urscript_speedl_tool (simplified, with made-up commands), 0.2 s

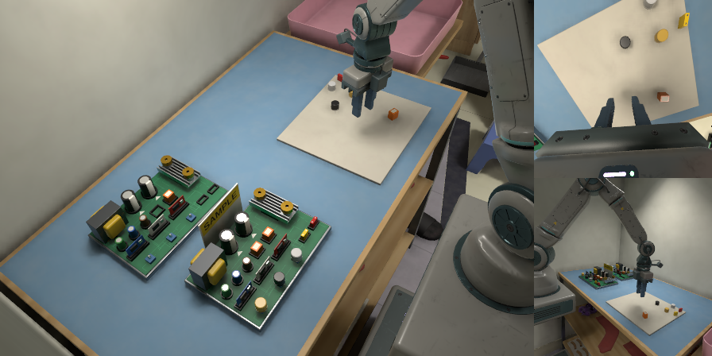R 182 692 800, 0 100 0, 79 0 62, 31. Base. Camera 774, -5 76 65, 100 6 0

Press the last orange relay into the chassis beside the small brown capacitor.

speedl(in_tool([-0.052, 0.226, 0.039, -0.01, -0.02, 0.10]), a=5)
rq_move(184)
set_base([0.000, 0.000, 0.00])
